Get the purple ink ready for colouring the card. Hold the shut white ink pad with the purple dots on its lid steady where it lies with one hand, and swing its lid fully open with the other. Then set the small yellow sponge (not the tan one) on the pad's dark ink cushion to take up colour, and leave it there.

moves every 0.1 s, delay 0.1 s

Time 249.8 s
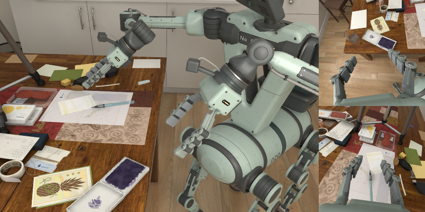C534 R436625483425566502504501600058e468603563 L511606379434575494492500600096e628592363

R472502543501518498500e507498516 L526495498500510505500
R472504543500518499500e508496519 L520497499500507504500
R473507543500518499500 L513501499501504502500
R473508543499517498500 L505498499
R473512542499516498500 L501500500
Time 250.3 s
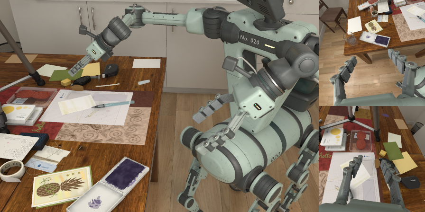C534 R420628507433569527537500593058e473602573 L521605379429570502503500600096e642594366

R473514540500515499500
R476516535500513499500
R480518528500511500500 L500500500
R485518520500507500500
R489515512
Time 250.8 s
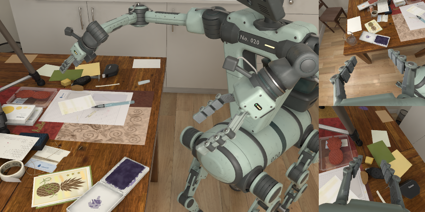C534 R408637525442570541558500582058e476603578 L520605379429571502503500600096e642594366

R493510507
R496505503
R498502501500500500500
hold
hold
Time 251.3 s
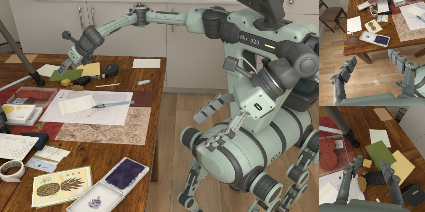C534 R406640527442570541558500582058e476603579 L521605379429571502503500600096e642594366

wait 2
R498509496500502500500
R495518494500503500500
R494522497500502500500
R495520500
R496515502 L500500500500501500500
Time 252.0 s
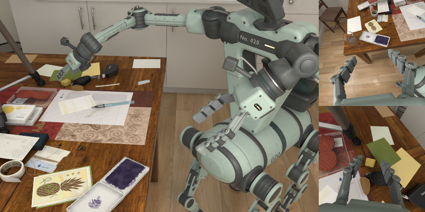C534 R404648525443570543560500580058e475606576 L521605379429571502503500600096e642594366

R497510502
hold
R500501501
R500500500500501500462
hold
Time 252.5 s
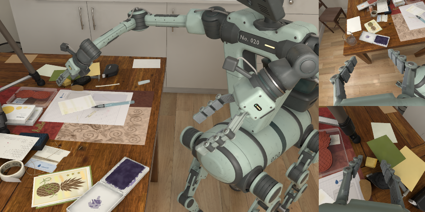C534 R403651526443570543560500580058e475607576 L520605379429571503504500600096e642594366

hold
hold
hold
hold
hold
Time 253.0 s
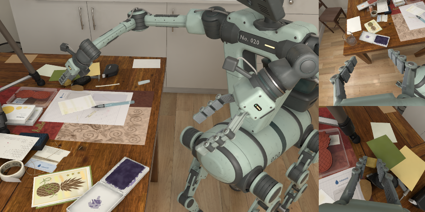C534 R403651526444570543561500579021e475607576 L520605379429571503504500600096e642594366

R500501500500500500497
hold
hold
R500500500500500500496
R500500500500500500510
R500499500
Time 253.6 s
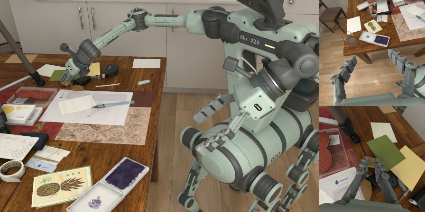C534 R403651526443570544561500579017e475607576 L520605379429571503504500600096e642594366

R500492500
R501484499
R502478498500500500490
R503476497500500500490
R505478497
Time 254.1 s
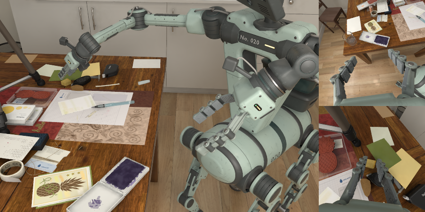C534 R404643525444570543561500579030e474605575 L520605379429571503504500600096e642594366

R505482496
R503491497
R501498499
hold
hold
R500500500
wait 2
R507496489500496500500
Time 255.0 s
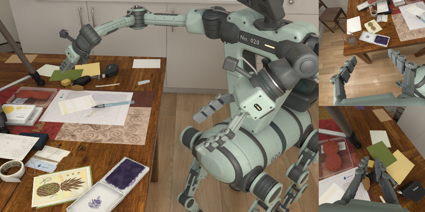C534 R405638524444570544561500579020e474604575 L520605379429571503504500600096e642594366

R515491476500493500500e496497494
R521488467500490500500e494496490
R525489461500488499500
R528491458500486499500
R529492457499485500500
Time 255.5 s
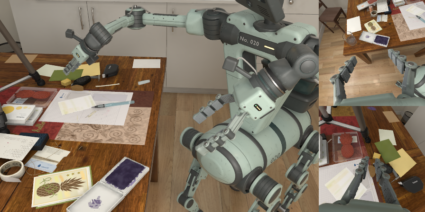C534 R416633508437570533546500589020e471604569 L520605379429571503504500600096e641594366

R530493457499485499500
R530494456500485499500
R530495455500484499500e491493478
R530496456500483499500e492488481
R530496456500482499500e493488479
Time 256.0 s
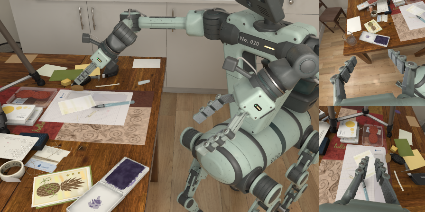C534 R432629483431571512517500599020e466602558 L520605379429571503504500600096e641595366

R530498456500482499500e494491476
R530499456500483499500e494495473
R530500456499483499500
R530500455499482499500
R530499455500482499500
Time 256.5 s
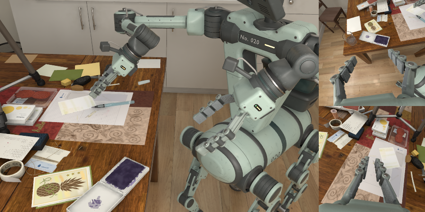C534 R449628458431572489484500599020e463600542 L520605378429571503504500600096e642594366

R529501455500482499500
R528502455500483499500
R528504454500483499500e500500469
R528505454500483499500e501500471
R527506454500484499500e503503469
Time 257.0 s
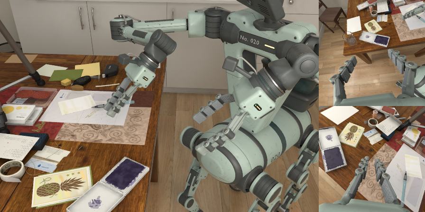C534 R466629433440573468452499588020e463601524 L521605379429571503504500600096e642594366

R525507454499484499500e505503469
R521511456499486499500e505504473
R517512460499487500500e506506476
R511513466500489500500
R505515473500492499500
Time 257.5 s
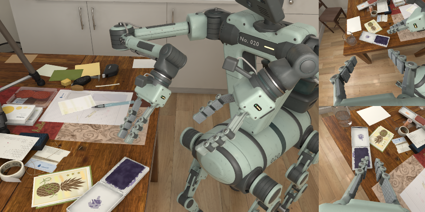C534 R478634409451574453431499572020e466603509 L520604379429571503504500600096e642594366

R499515481499494499500
R496511489499496500500
R497506495
hold
hold
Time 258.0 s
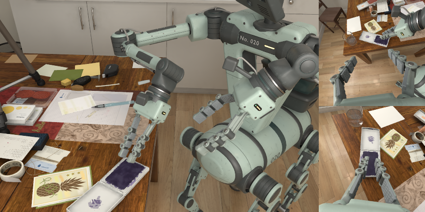C534 R478640401455574450425500566020e467606507 L520605378429571503504500600096e642594366

hold
hold
R494498509500502500538
R488495519500505500500
R483493529500508500500
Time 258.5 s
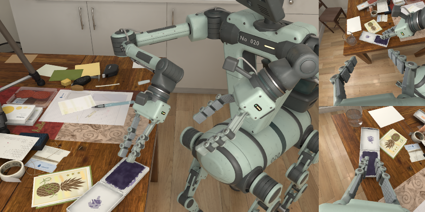C534 R476640404454574451427500568020e466605510 L520605378429571503504500600096e642594366

R479492536500511500500
R476492542500513501500
R475492544500515501500e495493530
R474492545500516500500
R473493545500516500500
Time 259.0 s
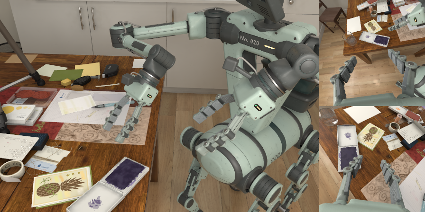C534 R464635425443573462444500583058e463603527 L520605379429571503504500600096e642594366

R474494545500517501500
R474495546501518501500
R474495546501518500500
R474495546501518500500e502494526
R474496546501518501500e503494526
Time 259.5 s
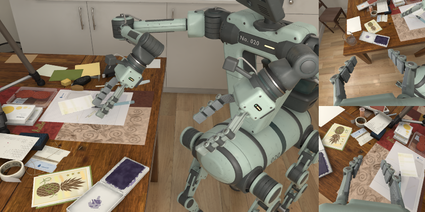C534 R449632451434573481473501596058e463601543 L520605379429571503504500600096e642594366

R475497546500518501500e504496527
R475497546500518501500
R474498546501518500500
R474498545501518500500
R475500545501518501500
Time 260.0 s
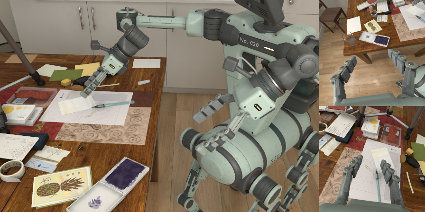C534 R435630477431572505507500600058e466600558 L520604379429571503504500600096e641595366

R475501545500517501500
R474502545500516501500
R474503545501516501500e508497519
R475505544501516501500e508497517
R475508542500515501500e508500516
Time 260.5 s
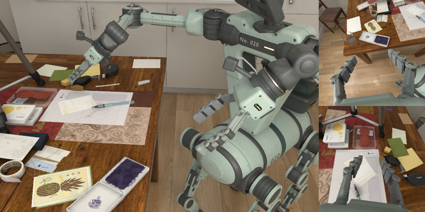C534 R421631502435571527539500592058e471600570 L520605378429571503504500600096e642594366

R476511540500513500500e507500513
R479512533501511500500
R483513526501509501500
R487514517500506501500
R491512511500504501500
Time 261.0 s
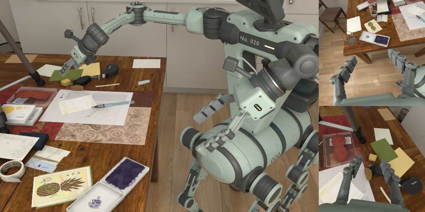C534 R409638520442570541558500582058e474601575 L520605379429571503504500600096e642594366

R495507506500503500500
R498503502
hold
hold
R495509503500501500500
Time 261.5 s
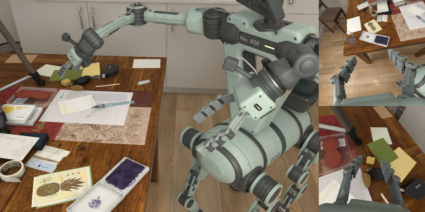C534 R407641523444571543561500579058e474601575 L520605379429571503504500600096e642594366

R491518507
R491522507500501500500
R494519506
R496515504
R497511503
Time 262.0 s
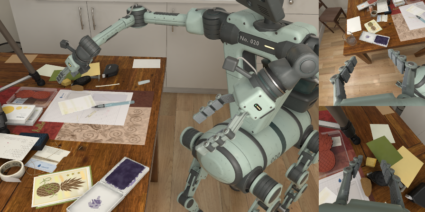C534 R403650526444571544562500578058e474603575 L520605379429571503504500600096e642594366

R498506501
hold
hold
R500500500500500500462
R500500500
hold
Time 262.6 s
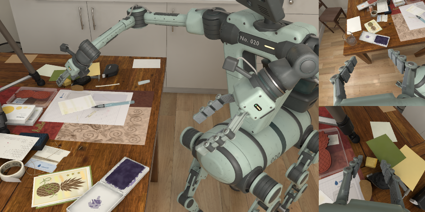C534 R403652526444571544562500579057e474604576 L520605379429571503504500600096e642594366

hold
hold
hold
hold
hold
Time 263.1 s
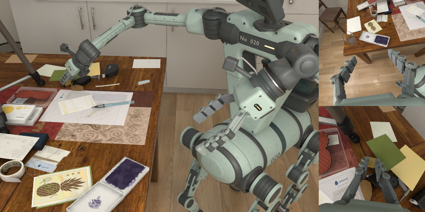C534 R403652526444570544562500579020e474604576 L520605379429571503504500600096e642594366

R500500500
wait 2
R500493500
R501484499
R502478498
R503476497
R505478496
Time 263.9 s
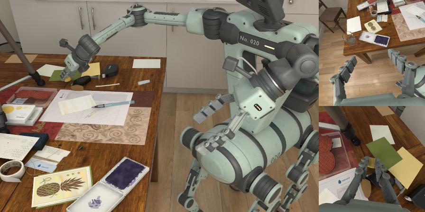C534 R403645525444571544562500579020e474602575 L520605379429571503504500600096e642594366

R505482496
R503490498
R501497499
hold
hold
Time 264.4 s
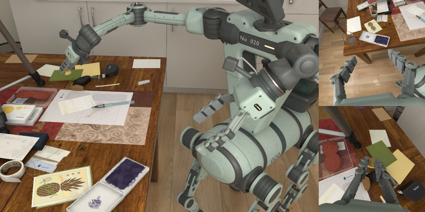C534 R405638524444571544562500579020e474601575 L520605379429571503504500600096e642594366

R507496489500497500500
R514491477500493500500
R521488467500490500500e495496491
R526489461500488500500e494496489
R529491458500486499500e493499486
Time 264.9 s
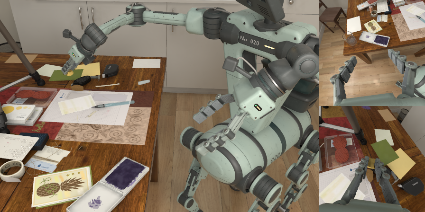C534 R412634513439571537552500585020e472600571 L520605379429571503504500600096e642594366

R529492456500485499500e492498484
R529493456500485499500e492500482
R530494456500484499500e492502481
R530496456500483499500e492500479
R530497456500483499500e492501477
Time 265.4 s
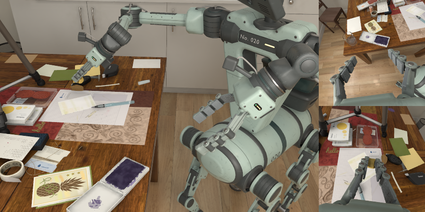C534 R429630488432571517524500597020e467600560 L521605379429571503504500600096e642594366

R530496455499483499500e493499475
R530496456499483499500e493500476
R530498456500482499500e494499474
R530500455500482499500 L500501500
R530498455500482499500
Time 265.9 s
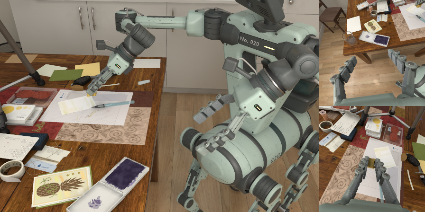C534 R446628463431572494491500600020e463600545 L520605378429571503504500600096e642594366

R530501456500482499500
R529502455500482499500
R529502455500482499500
R528503454499483499500e501499469
R528505454499483499500
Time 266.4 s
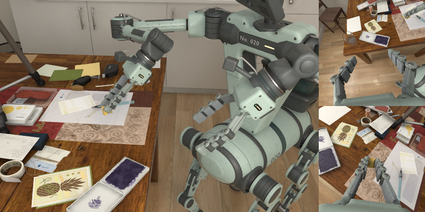C534 R463629438438573472458499591020e463601528 L521605379429571503504500600096e642594366

R527507454500484499500
R525508454500484500500
R521510456500485500500
R517512459499487499500
R510514465499490499500
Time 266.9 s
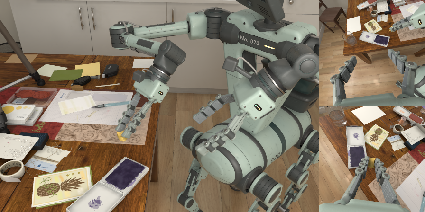C534 R476633413449574456434499575020e465603511 L521605379429571503504500600096e642594366

R504515473500492500500
R500514482499494500500
R497512489499496500500
R496507495e499499502
Re499497502
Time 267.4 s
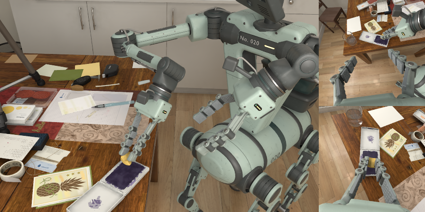C534 R478640401455574450425500566020e467606507 L520605379429571503504500600096e642594366

R499499500
hold
R500502499
R497507497
R495514494
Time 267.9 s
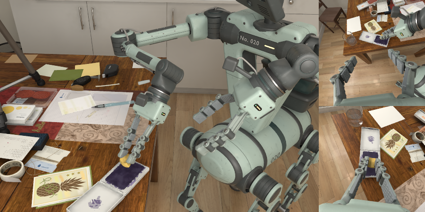C534 R477641401455574450425500566020e467606507 L521605379429571503504500600096e642594366

R495516495
R497515497500499500500
R499511499
R499508500
R500504500
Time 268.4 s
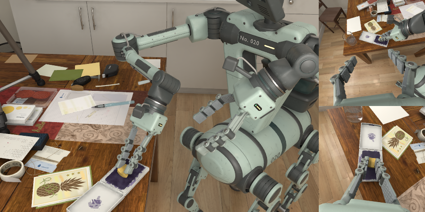C534 R476648399456574449425500566020e467610507 L520605379429571503504500600096e642594366

hold
hold
R500501500
R500502500500500500532
hold
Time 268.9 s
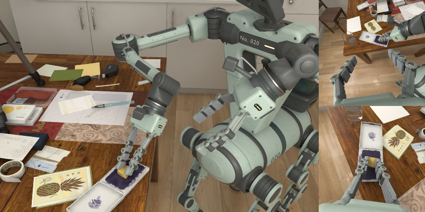C534 R476649399456574449425500566020e467610507 L521605379429571503504500600096e642594366

hold
hold
R500500500
hold
hold
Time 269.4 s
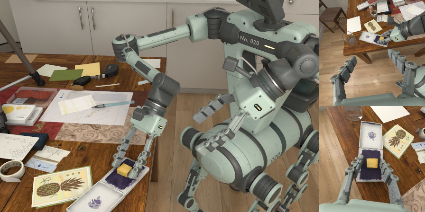C534 R476649399456574449425500566052e467610507 L521605379429571503504500600096e642594366

hold
R500498500
R501490501
R502480502
R505470506
R508465510
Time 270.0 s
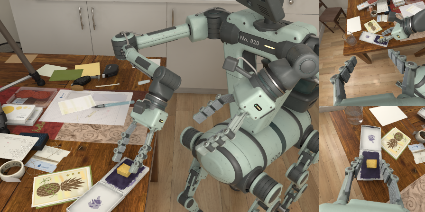C534 R477641400456574449425500566052e467607507 L520605379429571503504500600096e642594366

R512463514
R515463518
R517466519e497480505
R516471519
R515476517
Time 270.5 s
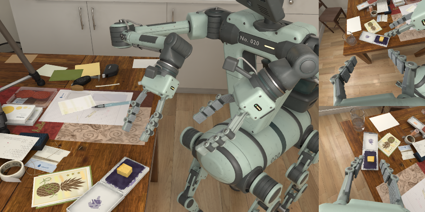C534 R485622410456574449424500566052e465597509 L521605379429571503504500600096e642594366

R513480515
R510484512
R508489509
R505494505
hold
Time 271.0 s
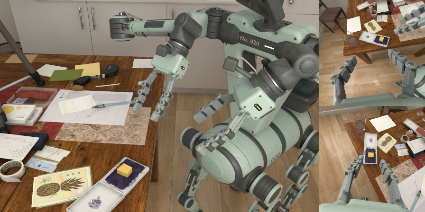C534 R490614416456574449425500566052e465592510 L521605379429571503504500600096e642594366

hold
hold
R495507494501500499460
R489516488502500498500
R485524483503500498500
R483529480503500497500
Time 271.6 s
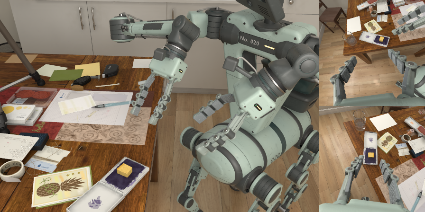C534 R487619412457576451425500566051e466596508 L520605379429571503504500600096e642594366

R482534480503500497500
R482536481503500497500
R485534484502500498500
R488531487501500499500
R491526491
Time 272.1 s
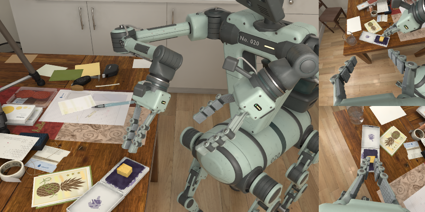C534 R478638402461581456425500566012e467604505 L521605379429571503504500600096e642594366

R494522494
R497516496
R498511498
R500506499
hold
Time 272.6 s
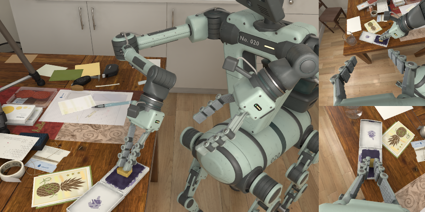C534 R476647399461581456425500566012e468608504 L521605379429571503504500600096e642594366

R500501500
hold
hold
R500503500
R500504500
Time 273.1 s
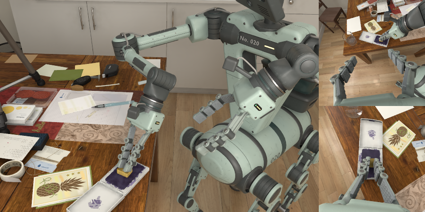C534 R476648399461581456425500566012e468609505 L521605379429571503504500600096e642594366

R500503500
hold
hold
hold
hold
R500494500
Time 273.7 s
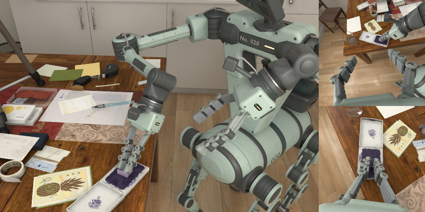C534 R476648399461581456425500566012e468609505 L521605379429571503504500600096e642594366

R501486501500500500540e499490499
R503476504e498486501
R506469507499500501500e498483501
R510463511498500502500
R513462515497500503500
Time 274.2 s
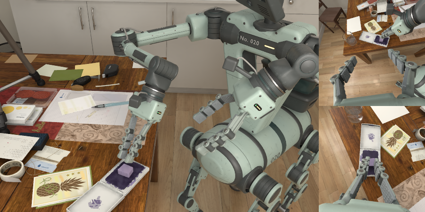C534 R478636402460580455425500566024e467601506 L521605379429571503504500600096e642594366

R514465517496500503500
R515470517497500503500
R514474516498500502500
R512479515498501502500
R510484512498501502500
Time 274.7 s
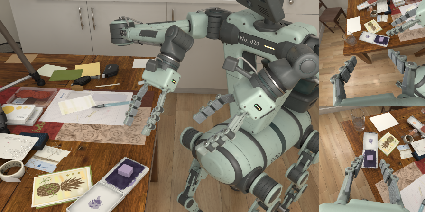C534 R486619411456574450425500566052e465594509 L521605379429571503504500600096e642594366

R508488509
R504493505
hold
hold
hold
